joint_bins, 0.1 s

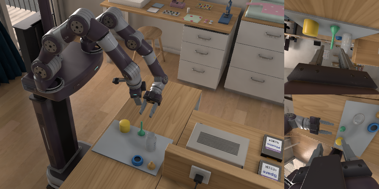R joints -10 28 11 102 36 40 -41, 455 -36 283, 1 39 -92, 38 -85 -35, 61. L joints 8 52 67 32 -110 -72 30, 464 42 111, -1 -90 -43, 100 -1 0, 47. Torso joints 815. Base. Camera 890 -1004 1173, -31 71 -64, 91 41 2

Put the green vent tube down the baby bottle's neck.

128 128 128 128 128 128 128 165 128 128 128 128 128 128 128 127 128 128 128 128
